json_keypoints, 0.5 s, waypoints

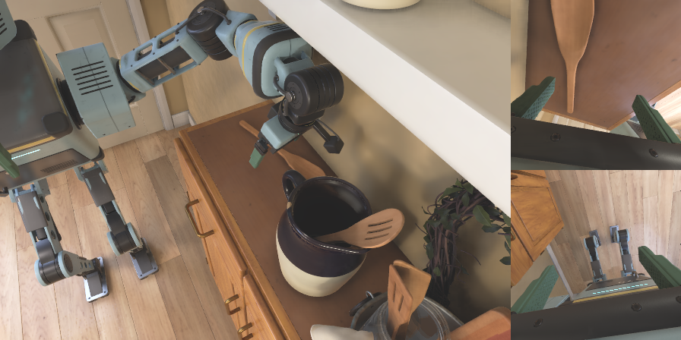R 387 32 185, -7 0 -100, 0 -100 0, 110. L 448 537 68, -35 -8 -93, 24 -97 -1, 106. Camera 862 281 590, -56 28 -78, 46 89 -1
{"right": {"points": [395.9, 32.5, 304.9, 386.9, 97.5, 185.2, 387.0, -32.5, 185.3]}, "left": {"points": [490.3, 547.4, 179.9, 462.9, 476.4, 67.8, 432.7, 598.5, 68.4]}}

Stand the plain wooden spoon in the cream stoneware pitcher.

{"right": {"points": [395.7, 32.6, 304.9, 386.7, 97.6, 185.3, 386.9, -32.4, 185.3]}, "left": {"points": [489.6, 558.1, 120.0, 450.5, 484.6, 13.1, 420.5, 606.7, 14.1]}}
